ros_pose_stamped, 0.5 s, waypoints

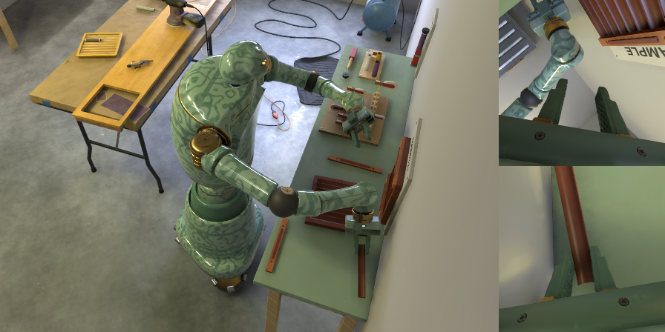R 651 -275 59, 22 -43 -87, -97 -17 -16, 23. L 560 37 256, 32 -94 6, 61 25 75, 38. Camera 534 -1089 1361, -21 61 -76, 94 33 0
right_pose: {position: {x: 0.6509, y: -0.2747, z: 0.0589}, orientation: {x: 0.731, y: -0.635, z: 0.232, w: 0.094}}
right_gripper: {position: 0.0227}
left_pose: {position: {x: 0.5600, y: 0.0366, z: 0.2558}, orientation: {x: 0.594, y: 0.344, z: -0.140, w: 0.713}}
left_gripper: {position: 0.0378}

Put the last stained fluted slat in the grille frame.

right_pose: {position: {x: 0.6025, y: -0.2282, z: 0.0789}, orientation: {x: 0.832, y: -0.501, z: 0.232, w: 0.060}}
right_gripper: {position: 0.0127}
left_pose: {position: {x: 0.5602, y: 0.0363, z: 0.2550}, orientation: {x: 0.594, y: 0.345, z: -0.141, w: 0.713}}
